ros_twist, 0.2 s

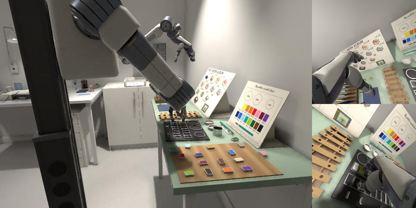R 457 117 38, 1 0 -100, 93 -36 1, 26, tips 15 18 124, 16 75 125, 7 44 74, -10 41 66, -21 39 60. L 570 258 347, 0 0 -100, -100 0 0, 96, tips 15 12 123, 21 -106 124, 4 -106 125, -13 -107 122, -28 -104 102. Base. Camera 36 -726 398, 32 91 -28, 94 -34 -3

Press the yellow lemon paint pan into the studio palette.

right_twist: {linear: {x: 0.003, y: -0.089, z: 0.044}, angular: {x: -0.01, y: 0.01, z: 0.06}}
right_gripper: {position: 0.026}
right_thumb: {thumb_x: 0.000, thumb_y: 0.000, thumb_z: 0.000}
right_index: {index_x: -0.006, index_y: 0.000, index_z: -0.001}
right_middle: {middle_x: 0.000, middle_y: 0.000, middle_z: 0.000}
right_ring: {ring_x: 0.000, ring_y: 0.000, ring_z: 0.000}
right_little: {little_x: 0.000, little_y: 0.000, little_z: 0.000}
left_twist: {linear: {x: 0.000, y: 0.000, z: 0.000}, angular: {x: 0.00, y: 0.00, z: 0.00}}
left_gripper: {position: 0.096}
left_thumb: {thumb_x: 0.000, thumb_y: 0.000, thumb_z: 0.000}
left_index: {index_x: 0.000, index_y: 0.000, index_z: 0.000}
left_middle: {middle_x: 0.000, middle_y: 0.000, middle_z: 0.000}
left_ring: {ring_x: 0.000, ring_y: 0.000, ring_z: 0.000}
left_little: {little_x: 0.000, little_y: 0.000, little_z: 0.000}
cmd_vel: {linear: {x: 0.000, y: 0.000}, angular: {z: 0.00}}
